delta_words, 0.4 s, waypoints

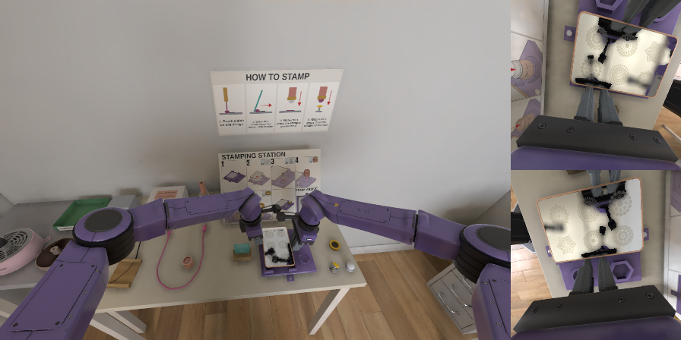R 143 638 373, -18 98 -3, -9 1 100, 14. L 11 639 396, 18 98 2, 9 0 -100, 14. Base. Camera 1464, 0 62 78, 100 0 0

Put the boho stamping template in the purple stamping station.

R left 4 down 3 tipleft 1 open 1 L right 4 down 4 near 1 tipright 1 open 1 B500500500
